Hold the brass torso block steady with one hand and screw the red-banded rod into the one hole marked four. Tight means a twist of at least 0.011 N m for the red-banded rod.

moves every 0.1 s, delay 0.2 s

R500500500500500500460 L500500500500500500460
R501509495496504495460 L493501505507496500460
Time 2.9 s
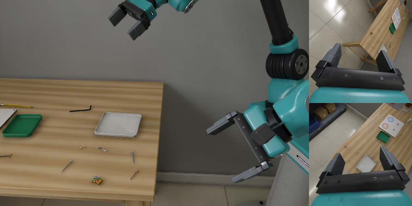C531 R471560452431557457436479574094 L532595347426567506463452579094

R502522487490511487460 L481502512517491501460
R502531482486515482468 L472503518524488500500
R502529483487515483500 L471501519526488499500
R502529483488515483500 L471502520527487499460
R503530482488516483500 L470502520529487498460
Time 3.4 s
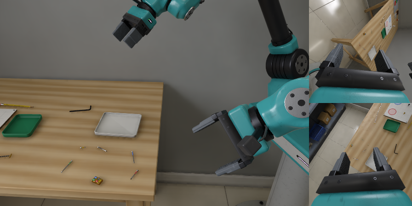C531 R471570446436565459450506586055 L521596354425565515451431554076

R503530482488517483500 L469502521529487496463
R503532481488519482500 L467503521531487494500
R503533482488520482500 L467502523531487494500
R503532481489520483500 L468503521531488492500
R503532481490521483500 L467502522531488491500
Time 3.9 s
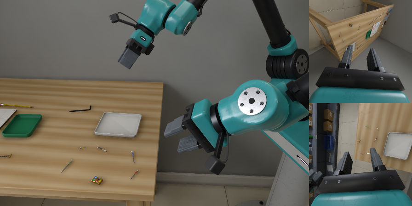C531 R473587436446575462488538592050 L504597365425559530438422498031

R503532480490521483500 L469502520529489490500
R503534480490523482500 L472502519526491490500
R503533480491523483500 L483502511516494493500
R504534480491524483500 L493500505507498497500
R504534480492524484500 L499499501
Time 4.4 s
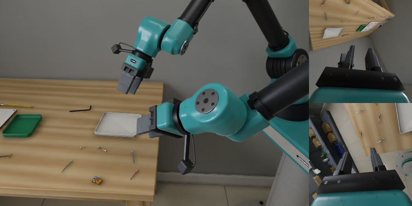C531 R474605425458584467539550578050 L490598375428554543431445453030

R503534480493525484500
R502533480493525485500
R503533481493525485500
R503534480494526485500
R503534480495527486500
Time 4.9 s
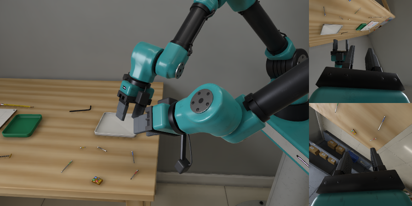C531 R476624415469591471581540542050 L489598375428554544430446452030

R503534480495527486500
R503533480495527486500
R503533480496527487500
R503533480496527487500
R503534479496528487500
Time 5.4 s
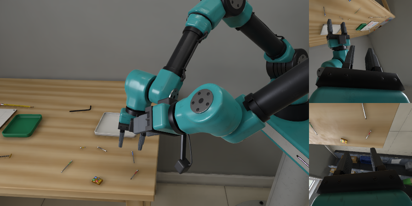C531 R478642403481595476598518491050 L489598375428554544431446452030

R503531481497527488500
R502522487498518492500
R500507495499507498500
R500500499500501500500
hold
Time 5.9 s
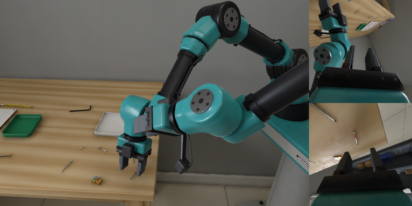C531 R479655396488597477589500455050 L489598375428554544431446452030

hold
R496507498500503500474
R491514495500505500500
R490518494500506500500
R491519494500506500500
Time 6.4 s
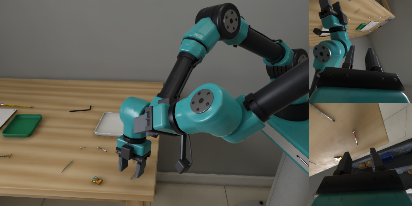C531 R477658394488597477588500452040 L489598375428554544431446452030

R494517497500504500500
R497514499
R500507500
R500504499
hold
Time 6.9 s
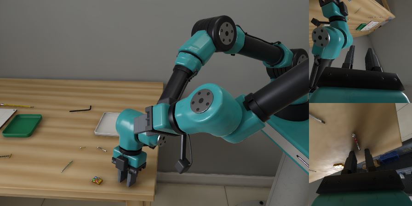C531 R474665393486597478584500446024 L489598375428554544431446452030

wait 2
R501500500
R501497500
R503497502499497500500
R505499504500495500500
R504502504500496500500
R501503501
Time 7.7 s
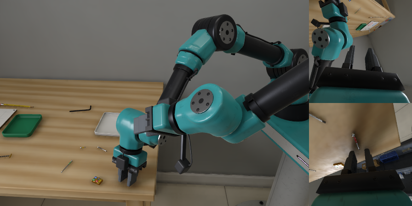C531 R475664394487597478586500449024 L489598375428554544431446452030

R500502500
hold
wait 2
R500501500500500500476
hold
hold
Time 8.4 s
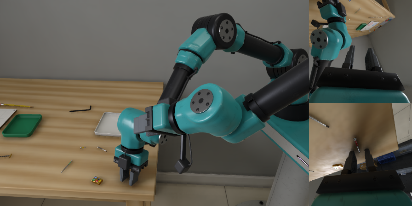C531 R476665394487597478587500451024 L489598375428554544431446452030

hold
hold
hold
hold
hold
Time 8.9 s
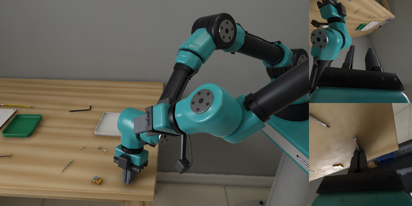C531 R476665394487597478587500451002 L489598375428554544431446452030

R501491500
R502482501499501500500
R500473501497507498500
R498472502495513495500
R495474502493519493500
R493480502491523491500
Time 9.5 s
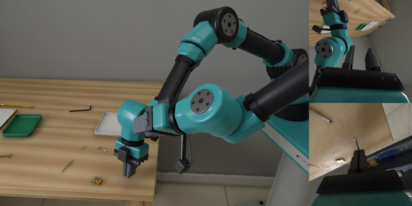C531 R476655395488596475582495443002 L489598375428554544431446452030

R493484502490525489500
R493485502490525489500
R493486501490524489500
R493486502490524488500
R492486502491523488500
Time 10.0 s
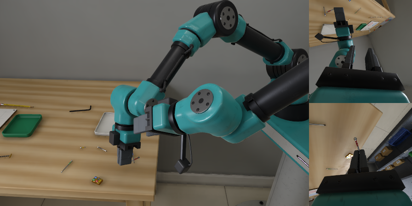C531 R472645396493592461541467415002 L489598375428554544431446452030

R492484502490523487500
R493485501490523487500
R493485502490523487500 L499501501
R493486502490521486500 L495504506
R492485502489521485500 L490508512500501500500
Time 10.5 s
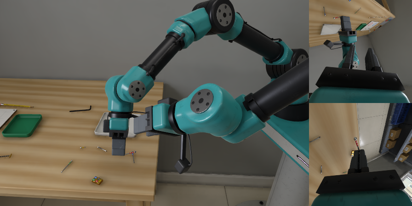C531 R469637397494586449497448414002 L489598375428554544431446452030

R492485502489521485500 L484513518500503499500
R492484502490520485500 L479517523500504499500
R492485502490519484500 L477519526500504500500
R492484501489519483500 L478518526500504500500
R493485502489519483500 L482514520
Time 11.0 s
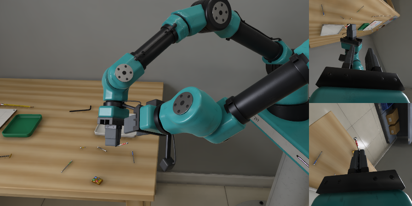C531 R464629398495576435451441436002 L480606386431555548428447456030

R493486502490517484500 L486511516500502500500
R496491501494509491500 L494506508
R499498500498503497500
hold
hold
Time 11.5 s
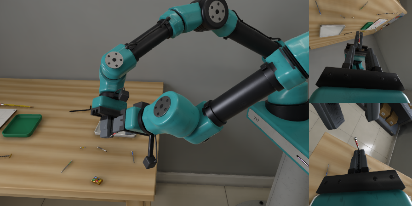C531 R462623398494567426426447458002 L474610393433555550426447458030

R500500500
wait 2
L496507503
L493513505
L492515506
L492512505
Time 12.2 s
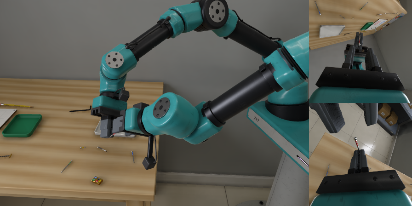C531 R462624398494567426426447458002 L473613394433555550426447458030

L494507503
hold
L500499500
hold
hold
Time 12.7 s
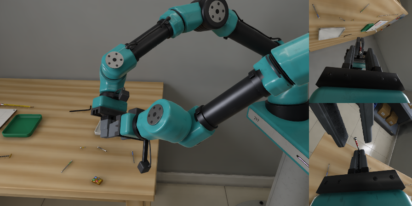C531 R462623398494567426426447458002 L471617395433555550426447458030

L498501501500500500488
L497503502
L496504503
L496504503
hold
hold
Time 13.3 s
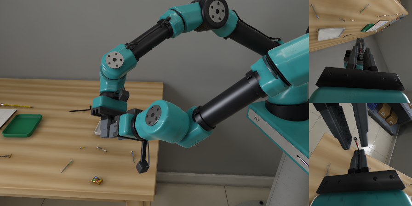C531 R462624398494567426426447458002 L469618396433555550426447458018

hold
L500500500501500500482
hold
hold
hold
hold
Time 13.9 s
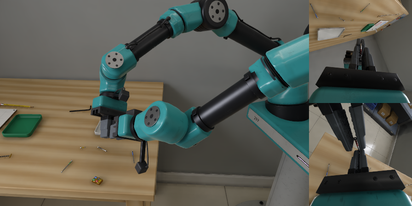C531 R462624398494567426426447458002 L469618396433554550426447458005

hold
hold
hold
R500500500500500500512
hold
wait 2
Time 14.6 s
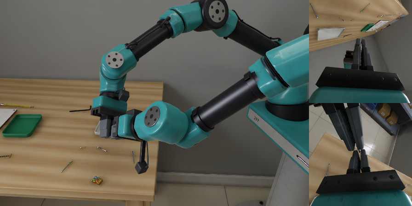C531 R462624398494567426426447458014 L469618396433554550426447458004

R497504501500501500516 L504496498
R491510504500502499500 L510490496
R488516504501507496537 L517482490502498499500
R488522502502516490500 L525476482505495498500
R492523499502521486500 L526478475511492494500
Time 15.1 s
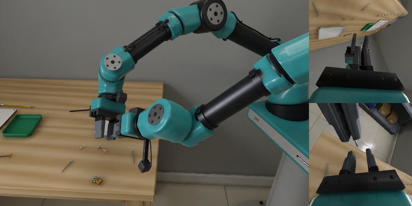C531 R458628399492568427423450461039 L473614394432554550427448456004

R494524498502523484500 L522485471520487489500
R494522497502524485500 L512497471527484484500
R495521496501525486500 L499510476530484481500
R495522496500526485500 L490520480532484479500
R495522497499525486500 L486523482533484479500
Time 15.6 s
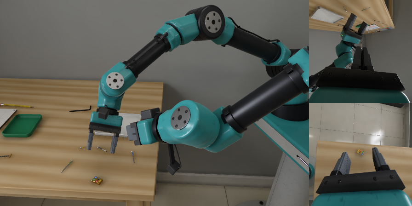C531 R455640398482574435403475498060 L481609380431550553434488426004

R496522497498524487500 L485523483533485479500
R496521496497524488500 L485524482533485477500
R497515497498518491500 L487522484530487478500
R499508498499509495500 L488521484527488480500
L492514490518492486500
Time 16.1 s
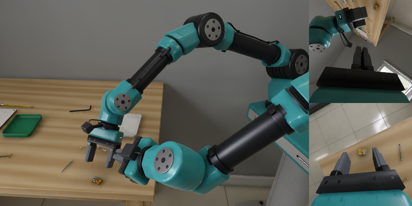C531 R452651396474577441408499540060 L474622371435543562466557425004

L496506495508497494500
L499501499
hold
hold
hold
